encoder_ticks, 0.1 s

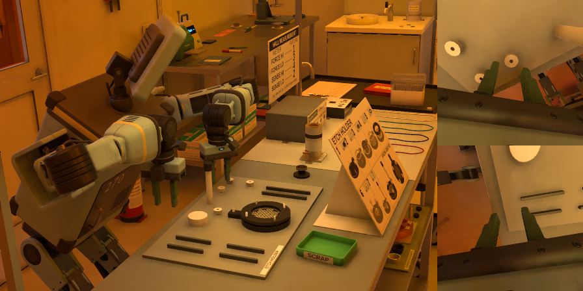R joints 147 44 -94 132 -67 88 -10, 355 -159 116, 1 0 -100, 100 10 1, 38. L joints 131 46 -90 134 -80 90 45, 361 165 54, 0 -1 -100, -68 -73 0, 37. Torso joints 357. Base. Camera 1175 -1489 832, -42 84 -34, 90 43 -5
3723,2554,973,3546,1287,3054,1939,38,3539,2574,1024,3575,1142,3073,2559,37,357,0,0,2048

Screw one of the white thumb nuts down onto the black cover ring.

3723,2553,973,3546,1288,3053,1940,38,3521,2560,1012,3565,1115,3063,2562,37,357,0,0,2048
